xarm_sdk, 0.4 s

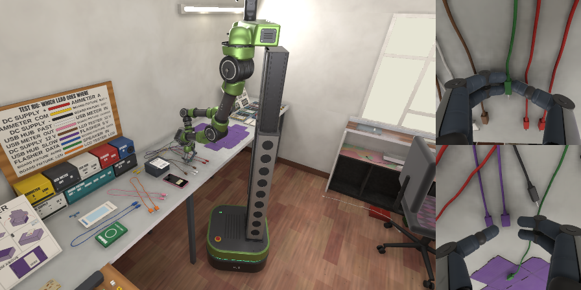R 424 -298 832, 1 -8 -100, 37 -93 7, 28, tips 0 -23 130, 12 22 130, -12 22 131. L 383 -88 800, 1 4 -100, -60 -80 -4, 7, tips 0 13 128, 12 -11 130, -12 -11 131. Base. Camera 85 1298 1757, 6 -86 -50, -100 -8 2
right.set_servo_cartesian([424.0, -297.7, 832.1, 175.8, 1.2, 21.8])
right.set_gripper_position(186)
right.move_thumb(0.0, -23.0, 129.6)
right.move_index(11.5, 21.6, 130.3)
right.move_middle(-11.5, 21.8, 130.7)
left.set_servo_cartesian([382.8, -88.5, 799.5, -177.9, 1.1, -36.9])
left.set_gripper_position(46)
left.move_thumb(0.0, 12.5, 127.8)
left.move_index(11.5, -11.4, 130.4)
left.move_middle(-11.5, -11.4, 130.8)
base.move(0.0, 0.0, 0.0)

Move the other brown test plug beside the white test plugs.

right.set_servo_cartesian([424.4, -299.0, 797.7, 175.8, 1.1, 21.7])
right.move_thumb(0.0, -23.4, 130.2)
right.move_index(11.5, 21.2, 130.1)
right.move_middle(-11.5, 21.7, 130.8)
left.set_servo_cartesian([383.4, -84.9, 837.5, -177.9, 1.2, -36.3])
left.set_gripper_position(153)
left.move_thumb(0.0, 20.5, 129.8)
left.move_index(11.5, -18.3, 130.3)
left.move_middle(-11.5, -18.3, 130.6)
base.move(0.0, 0.1, 0.0)
